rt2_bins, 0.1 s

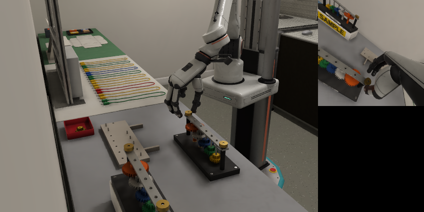R 583 233 927, 0 0 -100, 95 -30 0, 44, tips 18 32 177, 34 97 178, 8 97 178, -14 57 94, -30 55 85. Base. Camera 1369 1073 1452, -56 -72 -40, -78 63 -3

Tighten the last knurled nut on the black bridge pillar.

0 126 129 128 128 128 128 176 128 129 127 128 128 128 128 128 128 128 128 128 128 128 128 128 128 128
